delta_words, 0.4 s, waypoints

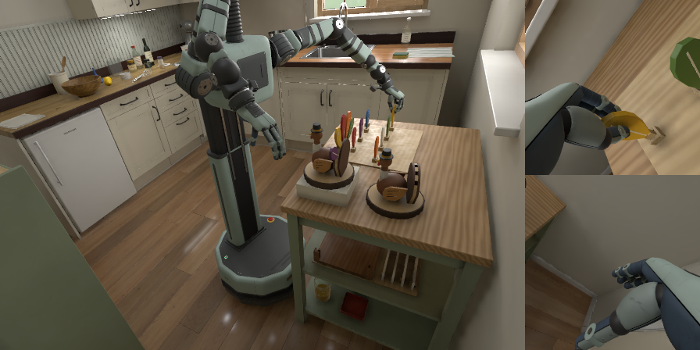R -29 345 650, 0 100 0, 73 0 -68, 81, tips 13 -10 103, 18 89 104, 3 90 105, -11 90 102. L 577 586 1352, 0 100 0, -85 0 53, 3, tips 13 -30 105, 20 -46 106, 6 -46 105, -8 -34 51. Base. Camera 699, -6 55 83, 99 11 0

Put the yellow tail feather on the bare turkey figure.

R right 0 tipaway 0 L left 1 up 76 near 1 tipaway 0 close 3t502485495i498508497m500508496r500500498 B500500500
